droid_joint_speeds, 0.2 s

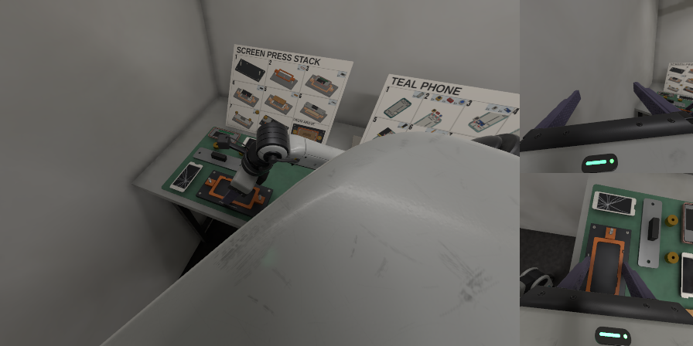R joints 12 44 -26 134 -140 90 22, 406 -195 29, 40 19 -90, 45 -89 1, 76. L joints 6 44 70 134 -80 89 -4, 361 385 427, 91 -41 -11, -41 -91 0, 128. Torso joints 346. Base. Head -42 52. Camera 125 -50 505, 45 -41 -79, -68 -74 0

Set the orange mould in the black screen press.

[0.00, 0.00, 0.00, 0.00, 0.00, 0.01, 0.00, 0.29, 0.00, 0.00, 0.00, 0.00, 0.00, 0.00, 0.00, 0.00, 0.000, 0.000, 0.000, 0.00, 0.00, 0.00]
